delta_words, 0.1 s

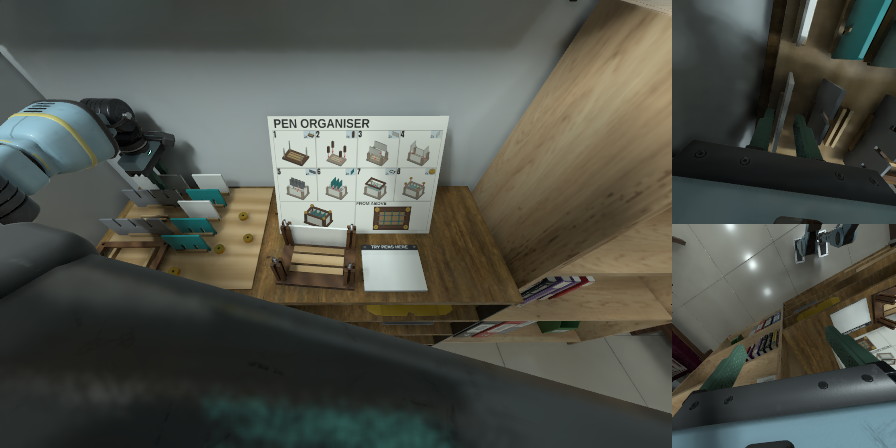R 366 184 57, 0 100 0, -97 0 26, 110. L -510 477 513, -1 100 5, 1 5 -100, 28. Base. Head 15 53. Camera 543, 0 80 60, 100 0 0

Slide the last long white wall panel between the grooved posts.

R right 0 L down 4 away 1 tipaway 0 B500500500
